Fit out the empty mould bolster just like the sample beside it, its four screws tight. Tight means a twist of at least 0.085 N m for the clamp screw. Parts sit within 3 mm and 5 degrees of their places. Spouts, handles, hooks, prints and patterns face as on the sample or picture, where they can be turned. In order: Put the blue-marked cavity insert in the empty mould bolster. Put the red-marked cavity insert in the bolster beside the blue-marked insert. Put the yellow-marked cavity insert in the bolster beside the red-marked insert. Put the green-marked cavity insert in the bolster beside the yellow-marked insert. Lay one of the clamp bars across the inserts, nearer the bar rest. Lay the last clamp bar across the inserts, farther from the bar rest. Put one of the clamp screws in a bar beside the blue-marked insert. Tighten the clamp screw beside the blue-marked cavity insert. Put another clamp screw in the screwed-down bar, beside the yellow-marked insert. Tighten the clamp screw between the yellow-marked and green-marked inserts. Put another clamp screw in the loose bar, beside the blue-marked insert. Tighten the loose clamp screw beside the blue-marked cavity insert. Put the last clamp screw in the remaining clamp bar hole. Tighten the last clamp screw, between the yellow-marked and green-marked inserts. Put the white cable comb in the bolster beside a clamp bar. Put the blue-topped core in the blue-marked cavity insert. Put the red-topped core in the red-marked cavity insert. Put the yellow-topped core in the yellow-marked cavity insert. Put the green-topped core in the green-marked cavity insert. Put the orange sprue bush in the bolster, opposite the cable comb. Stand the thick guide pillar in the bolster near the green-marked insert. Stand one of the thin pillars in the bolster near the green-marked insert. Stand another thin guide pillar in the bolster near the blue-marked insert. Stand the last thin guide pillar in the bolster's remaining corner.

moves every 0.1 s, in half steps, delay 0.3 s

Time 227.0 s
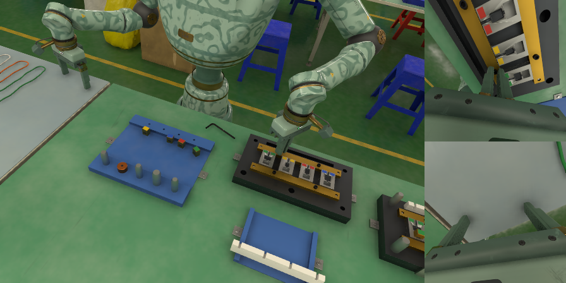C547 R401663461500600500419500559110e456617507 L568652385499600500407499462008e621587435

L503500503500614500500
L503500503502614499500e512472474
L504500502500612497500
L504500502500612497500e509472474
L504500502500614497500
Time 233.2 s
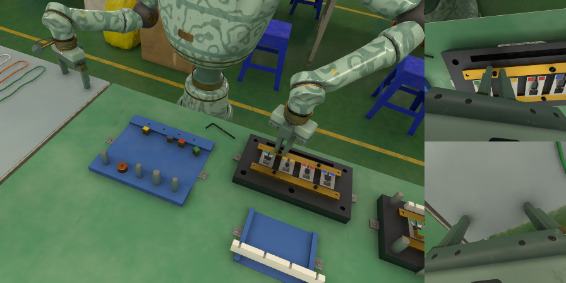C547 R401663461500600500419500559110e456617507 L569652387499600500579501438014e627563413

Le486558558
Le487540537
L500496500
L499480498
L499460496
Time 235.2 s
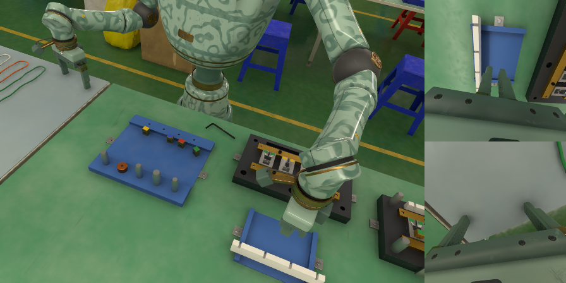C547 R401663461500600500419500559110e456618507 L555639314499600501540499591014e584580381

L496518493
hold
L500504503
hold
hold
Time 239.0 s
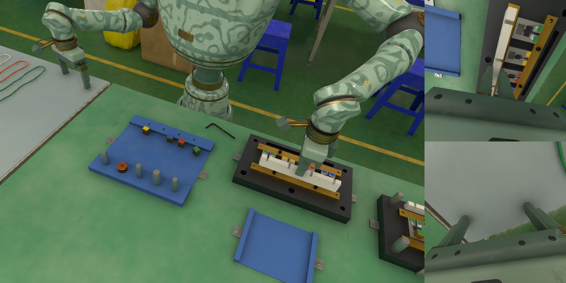C547 R401663461500600500420500559110e456617507 L574640365499600501535500594012e625568414

L529514572e502532598
L523520552502500499500e495530575
L514522532e493518545
L506518516
L501512504
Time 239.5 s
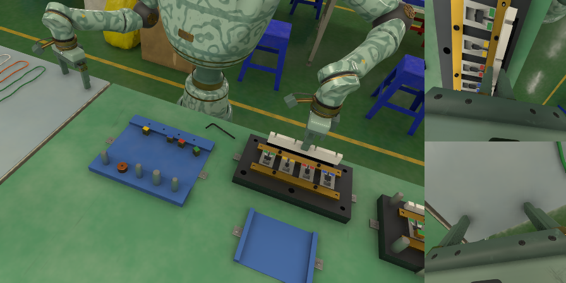C547 R401663461500600500419500559110e456618507 L583644386500600500534500594012e629574440

hold
hold
hold
L500502500
L500508500498500501500
L498510501
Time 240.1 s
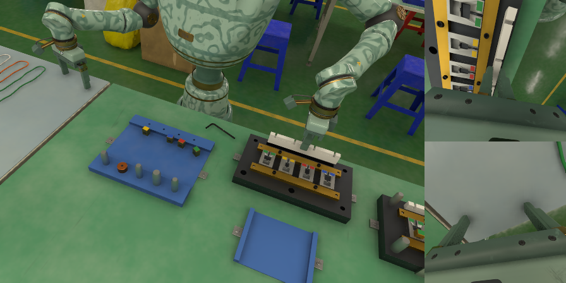C547 R401663461500600500419500559110e456617507 L584647388500600500534500594012e628576442

L500508503
L501506502
L500506500
L500508500
L500508500
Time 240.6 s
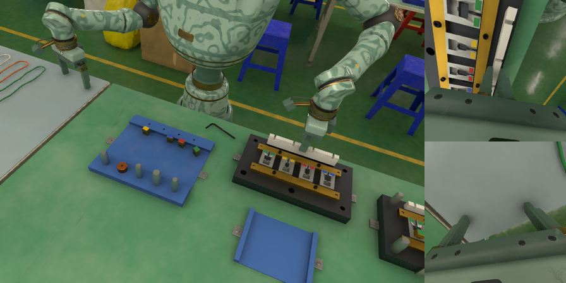C547 R401663461500600500419500559110e456617507 L584649388499600500534500594012e627577443

hold
hold
L500508500
L500514500
L503516500
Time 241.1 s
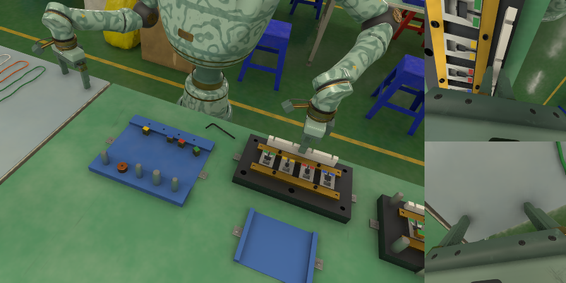C547 R400663461500600500419500559110e456617507 L584650388500600499534500594012e627578443

L503518500
L503518500
L503514500
L503512500
hold
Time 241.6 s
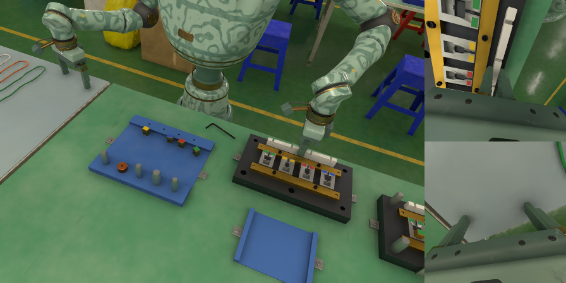C547 R401663461500600500419500559110e456617507 L584653388499600500534500594012e626579443

L503504500
L503500500
L503498500
hold
hold
L501498502500500497510
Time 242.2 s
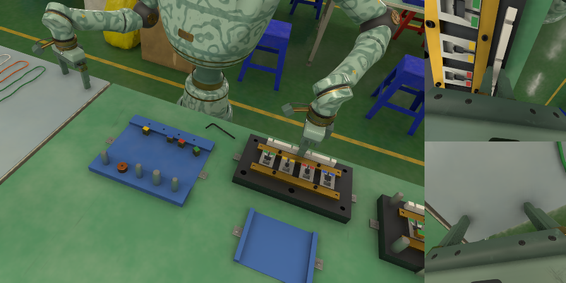C547 R401663461500600500419500559110e456617507 L584653388498600500534500594012e626579443

hold
hold
L499502498499500498500
L500500500
L500500500
hold
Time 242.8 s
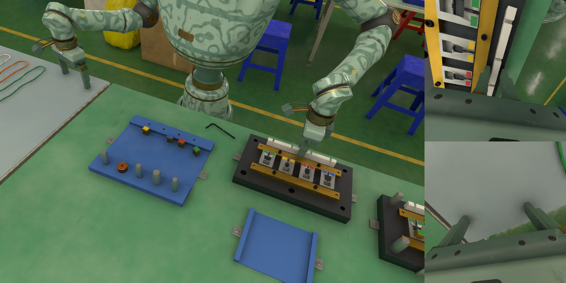C547 R401663461500600500419500559110e456617507 L584653388499600500534500594022e626579443

hold
L500490500
L500472500
L488454502e509482492
L469440503500496500500
L437446506500482500500
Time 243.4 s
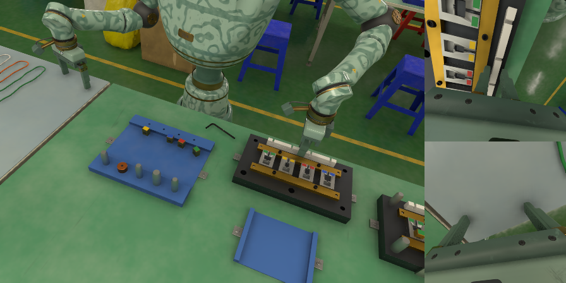C547 R401663461500600500419500559110e456617507 L584650388499600500534500594022e627577443

L401466510500460500500
L380484512501442502500e472518393
L374494512501432502500e451534387
L375498513500428500500e431554399
L375498513500426500500e409572420
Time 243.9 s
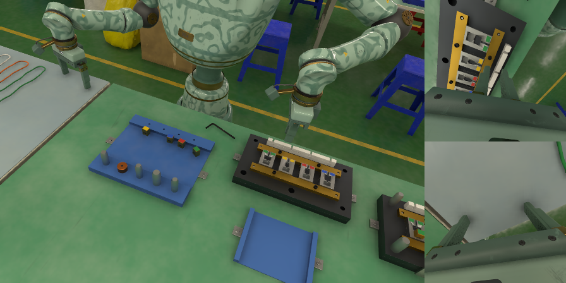C547 R401663461500600500420500559110e456617507 L564639390500600500508500600022e626576426

L373498513501424502500e392584440
L371500512503426503500e381578451
L368500511500426503500e373566458
L368500511500426503500e370552463
L373502513500428503500e373540473
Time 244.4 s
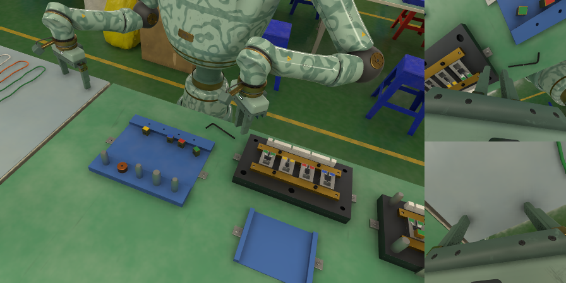C547 R401663461500600500419500559110e456618507 L530639393500600501444500583022e601594406

L377508515501430502500e376532487
L391516513501442502500e393526504
L411528509500462503500e415524520
L438536507500480503500e444522529
L467538504501490502500
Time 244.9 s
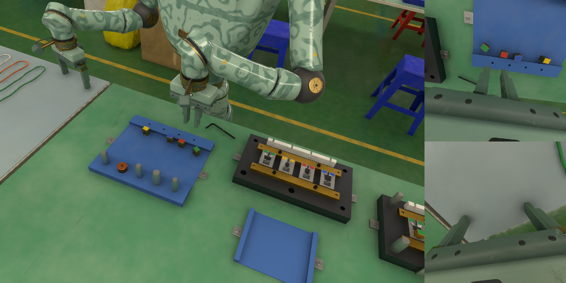C547 R400663461500600500419500559110e456617507 L497641396500600501406500533022e567605400

L487532503
L496520501
L498510501
L500504500498500501500
hold
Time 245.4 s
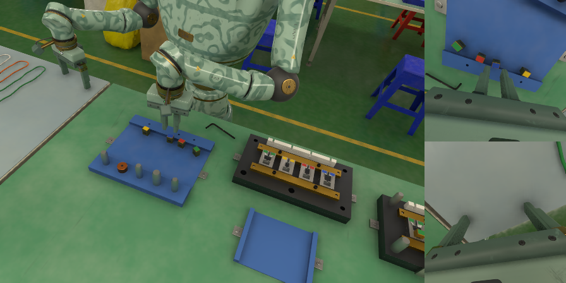C547 R401663461500600500419500559110e456617507 L488649397500600501403500524022e559608405

hold
L501512502500500500504
L500526500
L500534500
L500532500
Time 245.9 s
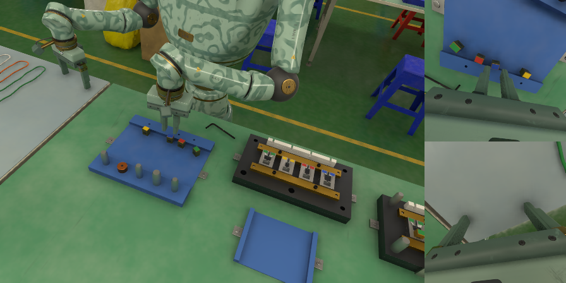C547 R401663461500600500419500559110e456617507 L488651397499600501403499524026e559609406

L501524502
L501514502
L500506500
hold
hold
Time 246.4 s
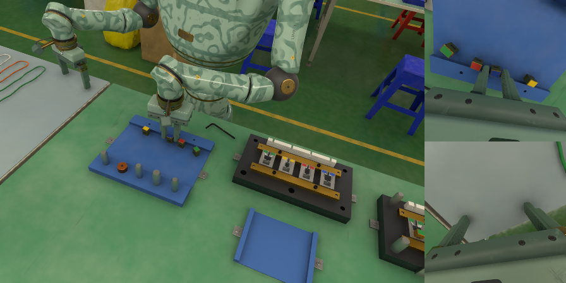C547 R401663461500600500419500559110e456617507 L488658397499600501403499524026e560610408

hold
L500500500500500500474
hold
hold
hold
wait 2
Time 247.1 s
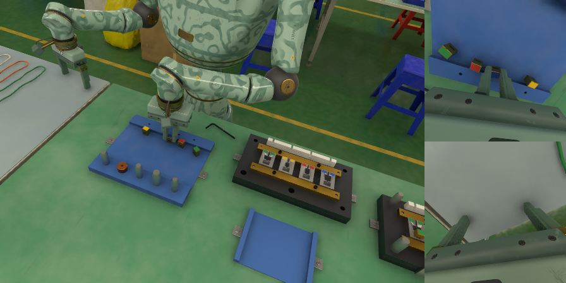C547 R401663461500600500419500559110e456617507 L488659397499600501403499524017e560610408

L501478502
L506454500
L524434491
L545424483
L570436475500502500500
L592458470502504499500e584472476
L604478468502504499500e596472493
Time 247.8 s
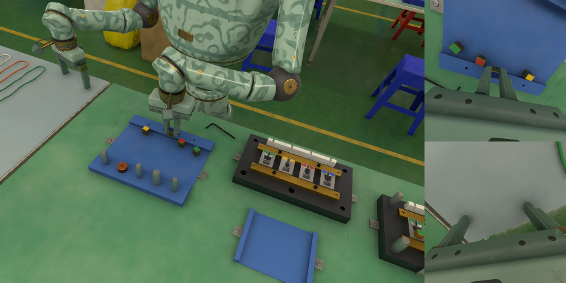C547 R400663461500600500419500559110e456617507 L491648396499600500403499524017e564607403

L607490465e600470504
L608496464499504498500e601464514
L608498464e598460520
L607500462500504497500e593454524
L605500464500504497500e586450527
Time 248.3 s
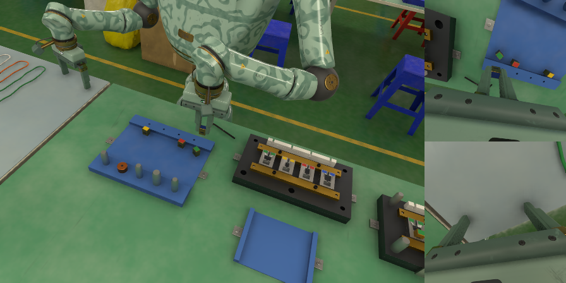C547 R401663461500600500419500559110e456618507 L517640387498600501404498526017e590599402

L605500464499504498500e581448531
L605500466499504498500e572452536
L604498465499504498500e560458541
L605498464499504498500e547468547
L605500464e536478548
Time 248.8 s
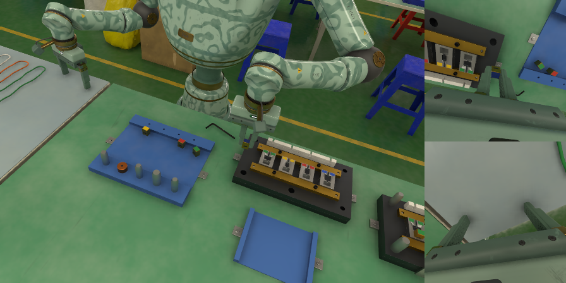C547 R401663461500600500420500559110e456618507 L545640377499600500405499530017e613586410

L605500464500502497500e526488546
L607502465500504497500e518496543
L602506466e511502535
L594512468
L580518474500500500500
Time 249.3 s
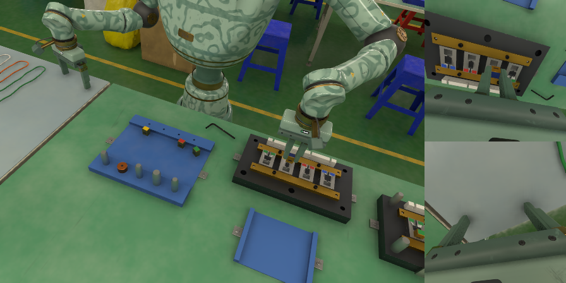C547 R401663461500600500419500559110e456617507 L574640367499600500406499533017e622580423

L554522483
L532526491
L513520497
L502512499
L500506500
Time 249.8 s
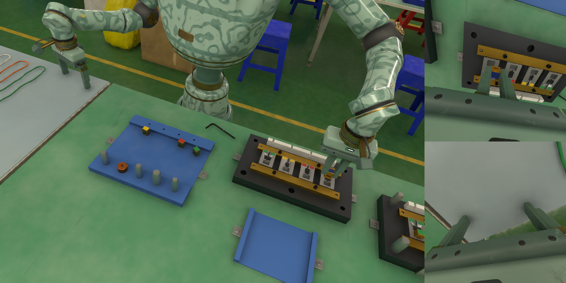C547 R401663461500600500419500559110e456617507 L595644360499600500406499534017e622582427

hold
hold
hold
hold
hold
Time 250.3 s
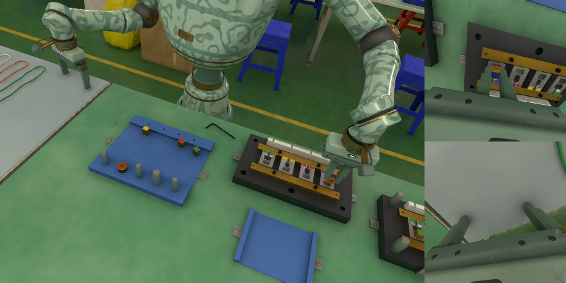C547 R401663461500600500419500559110e456617507 L596647360499600500406499534017e622583427

L498498501
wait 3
L498504501
L498508501500502500500
L498510501
L498508501
L500508500
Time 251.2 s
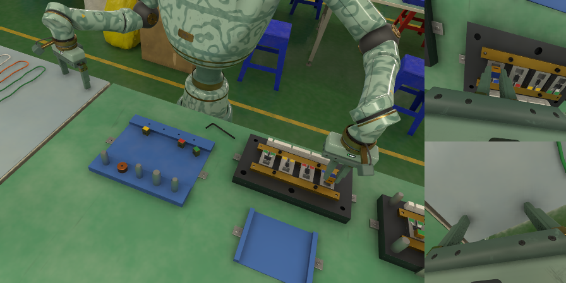C547 R401663461500600500419500559110e456617507 L595647360499600500406499534017e621584427

L500506500
L500508500
L501508502
hold
L498502501
